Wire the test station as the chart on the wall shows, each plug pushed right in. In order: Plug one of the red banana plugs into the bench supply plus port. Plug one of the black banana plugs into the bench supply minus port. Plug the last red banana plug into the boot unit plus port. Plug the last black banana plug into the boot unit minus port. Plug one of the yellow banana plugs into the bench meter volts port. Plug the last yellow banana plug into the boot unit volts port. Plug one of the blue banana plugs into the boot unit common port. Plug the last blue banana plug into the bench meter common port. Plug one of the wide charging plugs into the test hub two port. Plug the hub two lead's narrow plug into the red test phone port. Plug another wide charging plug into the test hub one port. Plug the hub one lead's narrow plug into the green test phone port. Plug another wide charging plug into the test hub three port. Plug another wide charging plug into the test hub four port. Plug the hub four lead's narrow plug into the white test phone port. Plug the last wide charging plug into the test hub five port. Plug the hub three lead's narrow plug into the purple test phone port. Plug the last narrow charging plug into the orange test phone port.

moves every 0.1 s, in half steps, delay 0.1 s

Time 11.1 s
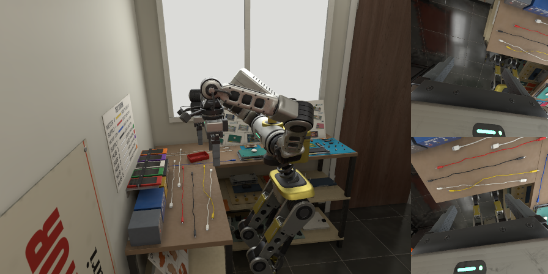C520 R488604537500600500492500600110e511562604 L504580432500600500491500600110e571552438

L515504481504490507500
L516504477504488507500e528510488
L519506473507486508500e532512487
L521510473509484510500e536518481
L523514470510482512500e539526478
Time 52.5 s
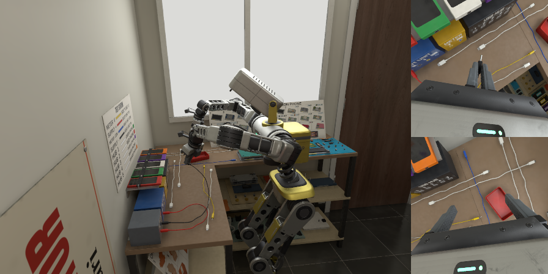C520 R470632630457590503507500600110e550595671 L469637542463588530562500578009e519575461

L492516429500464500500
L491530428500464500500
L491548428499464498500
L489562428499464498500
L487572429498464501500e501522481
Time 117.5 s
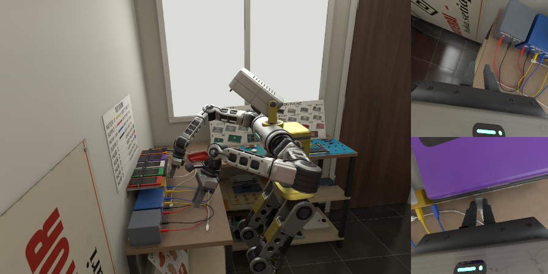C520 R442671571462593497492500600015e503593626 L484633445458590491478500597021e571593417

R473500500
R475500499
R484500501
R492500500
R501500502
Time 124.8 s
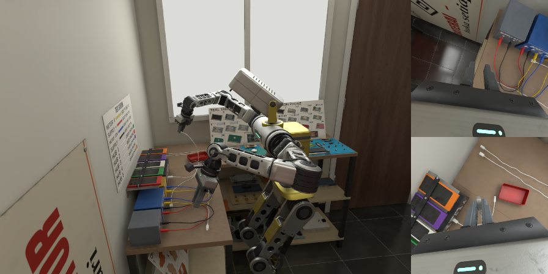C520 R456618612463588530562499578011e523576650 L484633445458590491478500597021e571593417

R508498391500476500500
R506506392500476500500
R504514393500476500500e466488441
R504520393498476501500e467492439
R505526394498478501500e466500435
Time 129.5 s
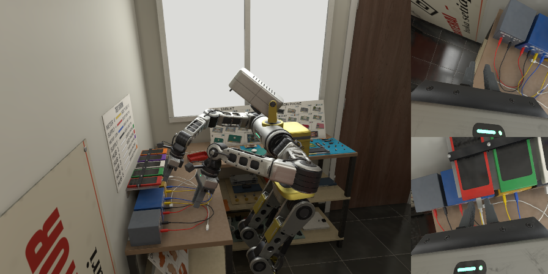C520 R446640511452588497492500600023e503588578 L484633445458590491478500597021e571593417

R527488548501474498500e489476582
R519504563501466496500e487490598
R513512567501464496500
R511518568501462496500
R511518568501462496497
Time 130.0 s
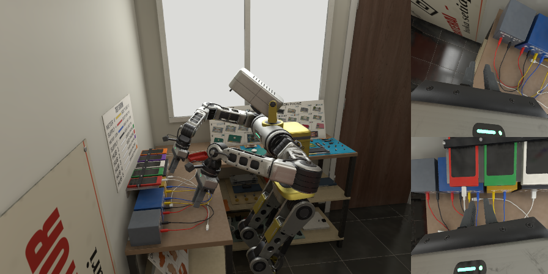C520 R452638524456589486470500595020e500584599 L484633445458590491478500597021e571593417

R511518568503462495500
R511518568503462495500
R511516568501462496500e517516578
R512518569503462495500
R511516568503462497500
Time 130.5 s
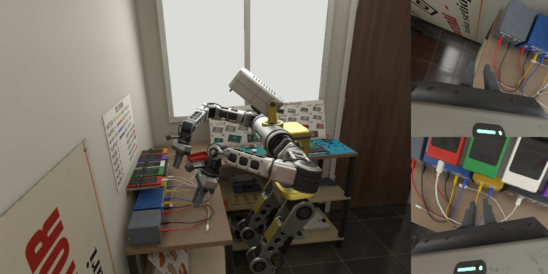C520 R455642542466590473438500579017e502588623 L484633445458590491478500597021e571593417

R511516568503462497500
R512516569503462497500
R512518569503462497500
R511518568504462499500
R512518569504462499500e527516544
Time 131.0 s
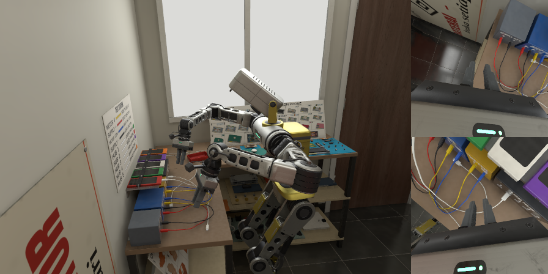C520 R458646560479592466415500552017e509595639 L484633445458590491478500597021e571593417

R514516569504462499500e528508540
R512516569504462499500
R512516569504462499500
R514518569504462499500
R512516569504462499500
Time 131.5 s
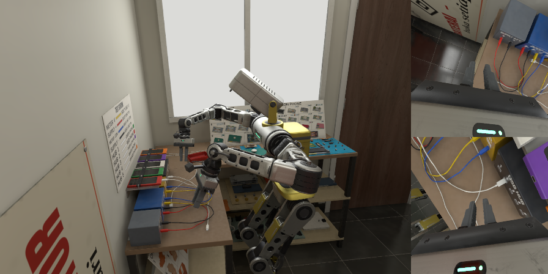C520 R461651579492593464402500520017e516599650 L484633445458590491478500597021e571594417

R513516571504462499500
R513518571504462501500
R514518571504462501500
R513516571504462501500e520502517
R512516569504462501500e517500514
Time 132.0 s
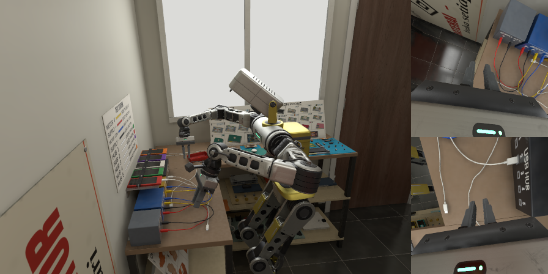C520 R465655598505594467401500485017e522602656 L484633445458590491478500597021e571594417

R512518569504462501500e514504513
R513522571504462501500e514508511
R511536568502464501500e514510511
R511554559502468501500
R507560538502480501500
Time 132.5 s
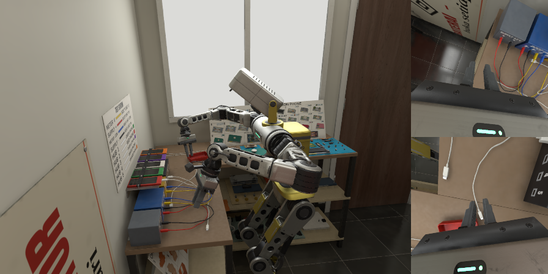C520 R468662617514595473412500452017e526604660 L484633445458590491478500597021e571593417

R503552516502492501500
R501530502
R500512500
hold
hold
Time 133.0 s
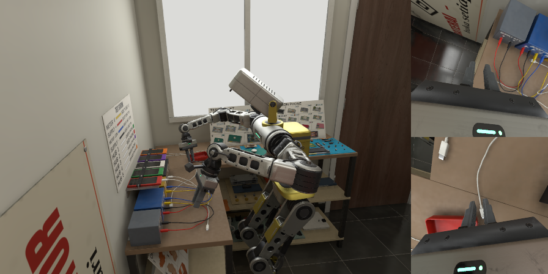C520 R469672622516596476417500444017e527607660 L484633445458590491478500597021e571593417

R501516498500498500500
R501532498
R502538499
R500532500
R500520500
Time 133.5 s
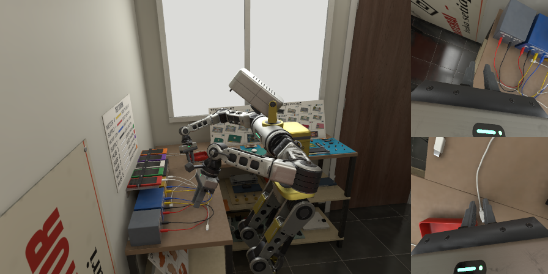C520 R469678622517596476418500443017e526609659 L484633445458590491478500597021e571593417

hold
hold
R502500499500500500483
hold
R500500500
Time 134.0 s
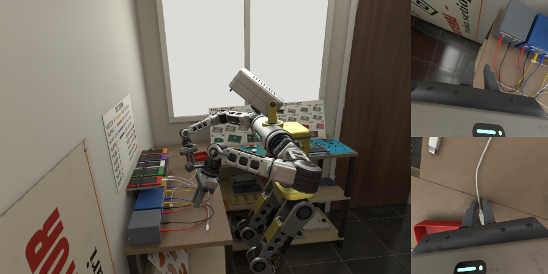C520 R469680622517596476418500443003e526610659 L484633445458590491478500597021e571593417

hold
R500496500
R500476500
R497450503
R490426515500506500500e506472507
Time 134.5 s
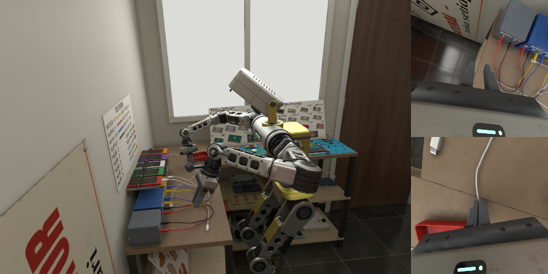C520 R469678622517596476418500443002e526610659 L484633445458590491478500597021e571593417

R480412531500514500500e504468505
R469414551500520500500e500472500
R462424563499526498500e492476494
R463430571499530498500e494478493
R468430576500532500500e496478495
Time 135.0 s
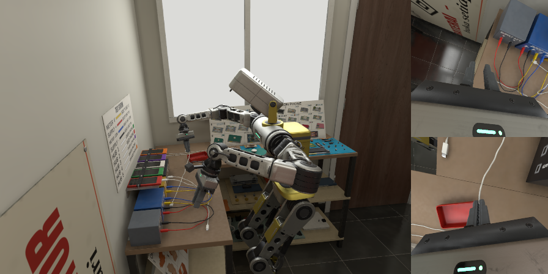C520 R463657632513595473410500456002e527603660 L484633445458590491478500597021e571594417

R479432579501534502500e500478500
R490438578502536499500e504478501
R507448575502538499500
R525458572500538500500
R550474565500536500500
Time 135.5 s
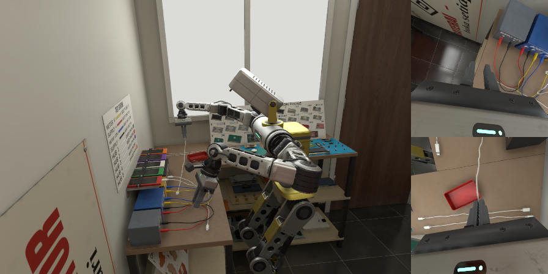C520 R459640652504595471401500487001e528597660 L484633445458590491478500597021e571593417

R571488556500536500500
R587504547500534500500
R595512539500530500500
R601514531499530498500
R602508528499532498500
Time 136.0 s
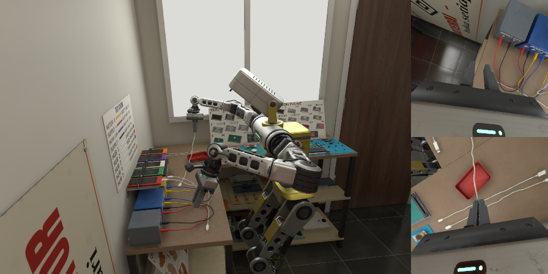C520 R478638667494595471402499519001e551601672 L484633445458590491478500597021e571593417

R601498531499534498500
R598488530500534500500e596534501
R593476525500536500500e586534496
R586466523499536498500e572526491
R582458518499536498500e572502489
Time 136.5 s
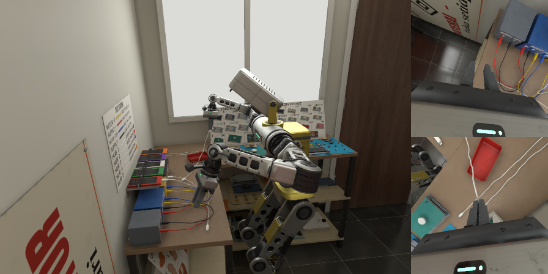C520 R504636675484595475413499549001e579609675 L484633445458590491478500597021e571593417

R581462507499532498500e577490484
R577498486499518498500e591478476
R570540467498500501500e594484466
R556574457499486498500
R538586451498476501500
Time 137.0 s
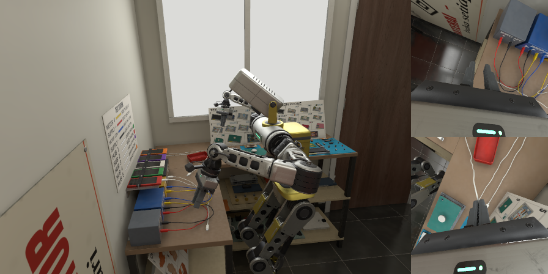C520 R526634674480596478425500567001e602608669 L484633445458590491478500597021e571594417

R529596450498472501500
R525594451500472500500
R524594453500472500500e524518483
R523592456500474500500e517516487
R517588466500480500500e512508492
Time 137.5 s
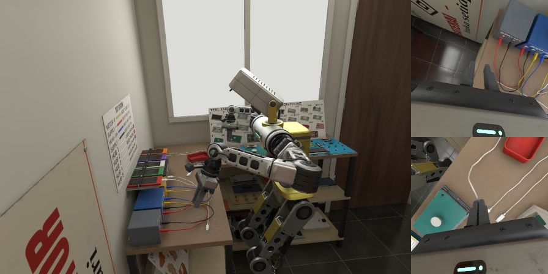C520 R534658661486596474412500547001e613611663 L484633445458590491478500597021e571593417

R514582477500486500500e503506497
R507570490e498510499
R503554497500498500500
R500530500
R500510500
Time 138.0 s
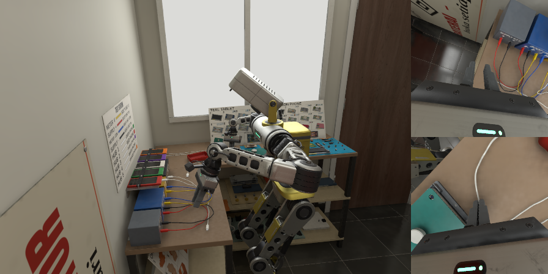C520 R537679655489595472407500536001e614614662 L484633445458590491478500597021e571593417

hold
hold
R500500500500500500512
hold
hold
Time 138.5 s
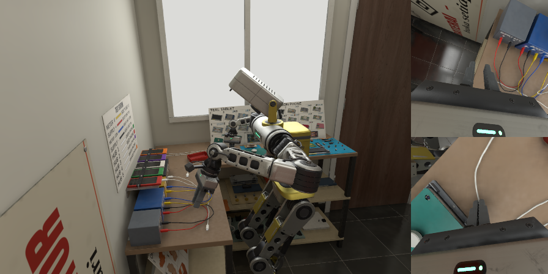C520 R537680655489595472407500536005e613614662 L484633445458590491478500597021e571593417

hold
R500486500
R500464500
R488446489500498500504
R466440470498494501500e476498517
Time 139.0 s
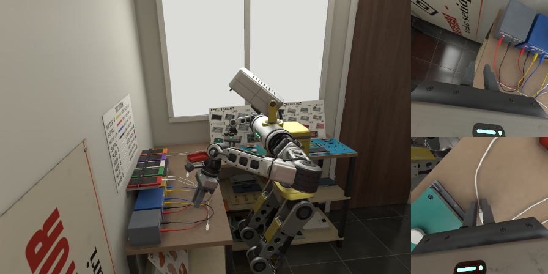C520 R537677655489595472407500536013e614613662 L484633445458590491478500597021e571593417

R444448452496490501504e449502532
R430464439494488502500e428500540
R422476431494488502503e412494542
R418482428492488502500e399490538
R418488428492486500500e391488532
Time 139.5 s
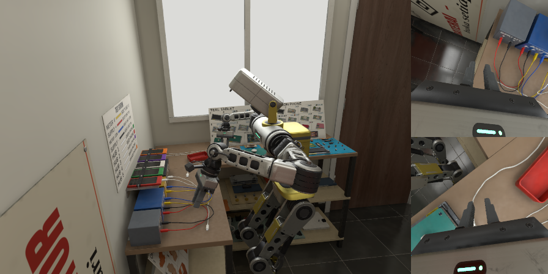C520 R522665642490594469404500528024e599612670 L484633445458590491478500597021e571593417

R419492430494486502500
R419494430494488502500
R420496427492488502500
R418498428492486502500
R418498428494486502500
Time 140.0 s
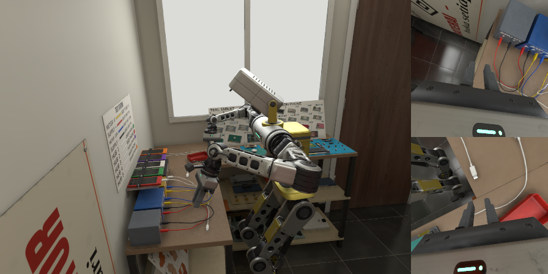C520 R500663623494592462401500516024e568607675 L484633445458590491478500597021e571593417

R418498428494488502500
R418498428492488502500
R417496430492486502500
R417494430494486502500e401484448
R422504433494488502500
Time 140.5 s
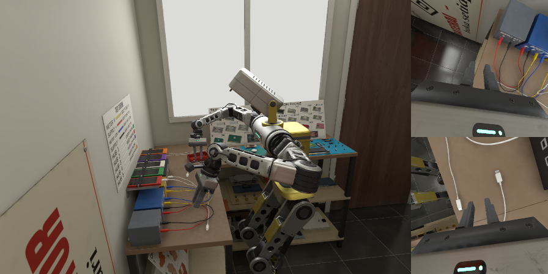C520 R479662603499590456400501503024e538602667 L484633445458590491478500597021e571593417

R430522439494490502500
R450540456496492501500
R475550480498496501500
R493542496
hold
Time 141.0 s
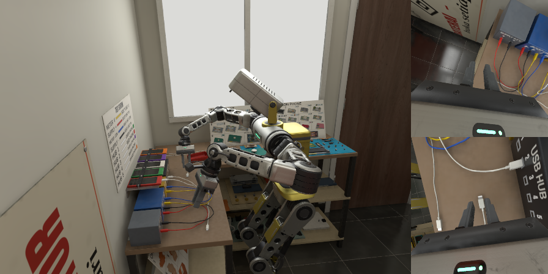C520 R463669590503588452400501494024e520604655 L484633445458590491478500597021e571594417

R500504500
hold
hold
R500518500
R500534500
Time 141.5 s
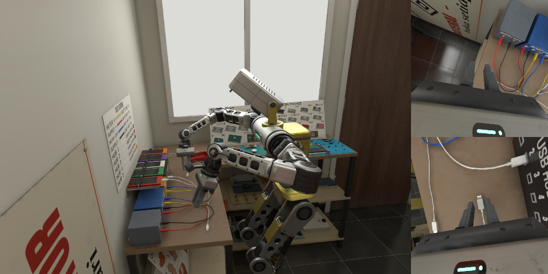C520 R463671590503588452400500495024e520605654 L484633445458590491478500597021e571594417

R502540499
R500532500
R500520500
hold
hold
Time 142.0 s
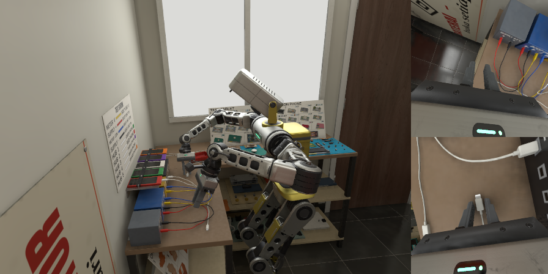C520 R463680589503588452400500495024e519609653 L484633445458590491478500597021e571594417

R500500500500500500476
hold
hold
hold
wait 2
R500478500e503484503
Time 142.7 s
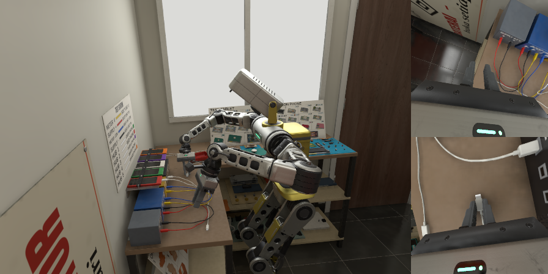C520 R463680589503588452400500495015e519609653 L484633445458590491478500597021e571594417

R500454500500502500500e506476507
R500438494500512500500e512472513
R502438485500522500500e517470514
R503452480498530501500
R504470478500534500500
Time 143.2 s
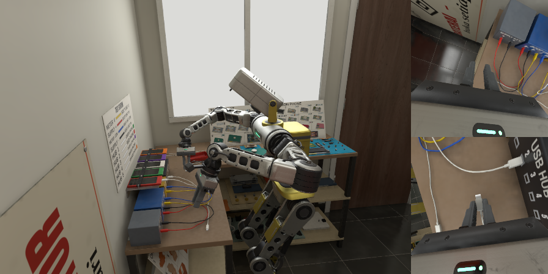C520 R463668588498588452400500503015e521603655 L484633445458590491478500597021e571593417

R502478479500536500500
R500480479500536500500
R500484479498536499500
R500486477500536500500
R498488478500536500500e496474493
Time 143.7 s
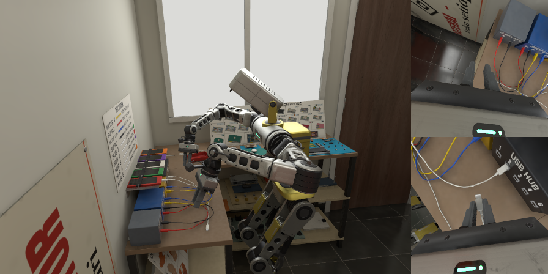C520 R464662582483588455406500535015e523599657 L484633445458590491478500597021e571593417

R498488478500536500500e493478492
R498490480500536500500e490482488
R498494480500536500500e487482485
R496498478500536500500
R493500477499536498500
